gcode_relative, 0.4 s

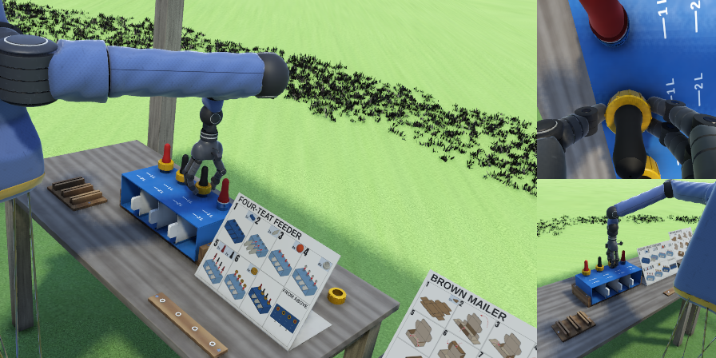R 782 -205 184, 0 0 -100, -90 43 0, 49, tips 0 -36 177, 15 36 178, -15 35 178. Base. Camera -664 -1280 1093, 79 45 -43, 55 -83 14

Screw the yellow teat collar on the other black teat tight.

G91 G1 X-0.2 Y-1.8 Z-0.3 A-0.2 B0.0 C-41.4 S33.9
